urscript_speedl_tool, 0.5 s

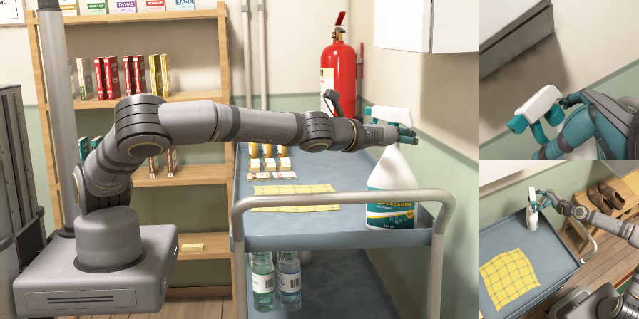R 300 221 1056, 39 24 89, 91 5 -42, 81, tips 13 -11 103, 18 89 104, 3 90 105. Camera 1304, -1 24 97, 100 5 0

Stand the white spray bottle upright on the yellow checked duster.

speedl(in_tool([-0.037, 0.013, 0.005, -0.02, 0.01, -0.08]), a=5)
rq_move(0)
set_thumb([0.000, 0.000, 0.000])
set_index([0.000, 0.000, 0.000])
set_middle([0.000, 0.000, 0.000])
